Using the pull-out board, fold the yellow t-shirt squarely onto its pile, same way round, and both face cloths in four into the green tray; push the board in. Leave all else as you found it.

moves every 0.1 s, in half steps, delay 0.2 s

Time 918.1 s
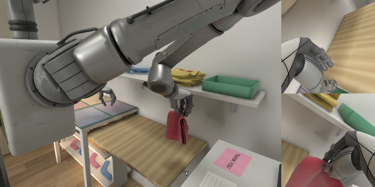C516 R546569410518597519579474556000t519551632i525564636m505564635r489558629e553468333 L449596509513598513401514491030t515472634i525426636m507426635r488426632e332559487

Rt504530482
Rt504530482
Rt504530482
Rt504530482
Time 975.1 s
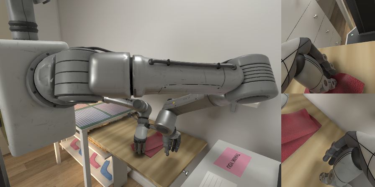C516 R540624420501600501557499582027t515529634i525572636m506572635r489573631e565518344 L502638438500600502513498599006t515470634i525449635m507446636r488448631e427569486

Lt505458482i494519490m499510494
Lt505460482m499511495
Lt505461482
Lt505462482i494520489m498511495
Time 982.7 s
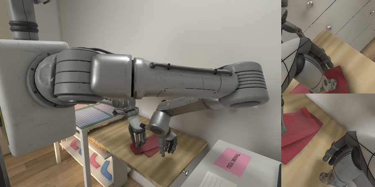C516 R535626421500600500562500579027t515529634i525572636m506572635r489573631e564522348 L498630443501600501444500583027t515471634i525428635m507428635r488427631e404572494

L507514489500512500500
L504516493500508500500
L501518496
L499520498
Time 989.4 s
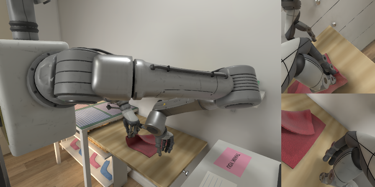C516 R531627425500600500563500578027t515529634i525572636m506572635r489573631e563525353 L490623453503600503434500575000t516465634i525450634m509447636r488448632e391569498

R472506520500502500500 L487498511500496500500t505459480
R473506518e489512536 L487500511500494500500t505459480
R473508518500502500500 L484500512500494500500t505459480
R475508516500504500500 L484498512501496498500t505459480
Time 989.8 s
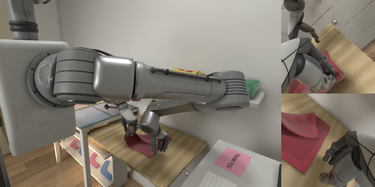C516 R525629429500600500564500577027t515529634i525572636m506572635r489573631e561530359 L487623455504600504432500573000t516465634i525450634m509447636r488448632e387568499

R478510515 L487498511501496498500t505459480
R481510511500502500500 L489498510t505459480
R481512510500502500500 L495498505502498501500t505459480
R483512508502504499500 L498498499t505459480
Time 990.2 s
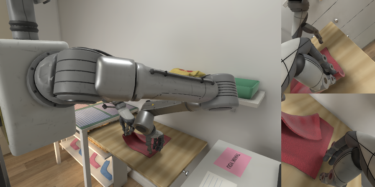C516 R520631433500600500565500576027t515529634i525572636m506572635r489573631e559533365 L485623458504600504429500571000t516465634i525450634m509447636r488448632e382568499

R484512506 L499498496500498500500t505459480
R486514505500502500500 L499498498t505459480
R491514502 Lt505459480
R496514501 Lt505459480
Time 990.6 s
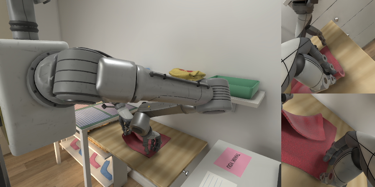C516 R517634435500600501567499574027t515529634i525572636m506572635r489573631e557537368 L484623459504600504428500570000t516465634i525450634m509447636r488448632e382568499

R498516499 Lt505459480
R499512498 Lt505459480
R499504498 Lt505459480
Lt505459480
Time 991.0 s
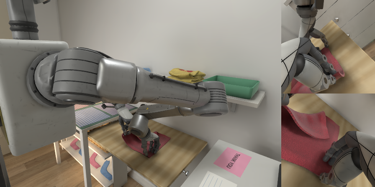C516 R516638436500600500567500574027t515529634i525572636m506572635r489573631e556540370 L484623459504600504428500569000t516465634i525450634m509447636r488448632e381568499

L501500498t505459480
Lt505459480
R499504498 Lt505459480
R499506498 Lt505459480
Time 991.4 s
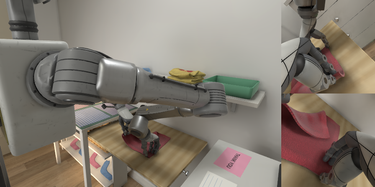C516 R516638436500600500567499574027t515529634i525572636m506572635r489573631e556540370 L484623459504600504428500569000t516465634i525450634m509447636r488448632e381568499

R499508498t500503501i500496500m500497501r500497500 Lt505459480
Rt501504500i500495500m500496500r500495500 Lt505459480
Rt501505500i500495500m500496500 Lt505459480
Rt501506500i500494500m500495500r500495500 Lt505459480
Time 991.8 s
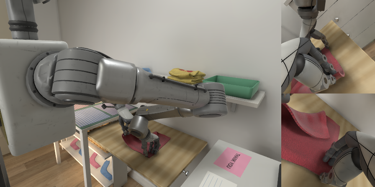C516 R516638436501600501567499574024t515530635i525570636m506570635r489571631e555540370 L484623459504600504428500569000t516465634i525450634m509447636r488448632e382568499

Ri500497500r500495500 Lt505459480
Rt501505500i500500499m500496501r500495500 Lt505459480
Rt501506500m500495500r500495500 Lt505459480
Rt501506500i500501500m500495500r500495500 Lt505459480
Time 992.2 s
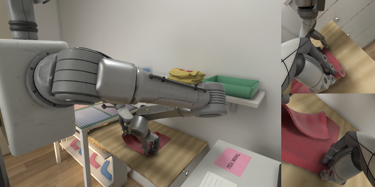C516 R516638436501600501567499574014t516535635i525566636m506565635r489564631e555540370 L484623459504600504428500569000t516465634i525450634m509447636r488448632e382568499

Rt501506500i500501501m500501500r500495500 Lt505459480
Rt501507499m500501500r500495500 Lt505459480
Rt501507499r500495500 Lt505459480
Rt501506500i500501500r500495500 Lt505459480
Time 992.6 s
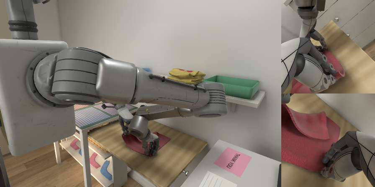C516 R516638436501600501567499574009t517540635i525567635m506563635r489558631e555540370 L484623459504600504428500569000t516465634i525450634m509447636r488448632e382568499

Rt501505500r500496500 Lt505459480
Rt501505500i500499500r500499500 Lt505459480
Rt502515494i499491498m500496499r500507500 Lt505459480
Rt504530485i498482494m500491496r500506500 Lt505459480
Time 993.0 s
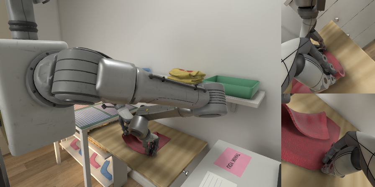C516 R516638436500600501567499574003t518546635i524567635m506563635r489552631e555540370 L484623459504600504428500569000t516465634i525450634m509447636r488448632e382568499

Rt505538477i497477491m499487495 Lt505459480
Rt504534479m499488495 Lt505459480
Rt503527483i498479491 Lt505459480
Rt503526483 Lt505459480
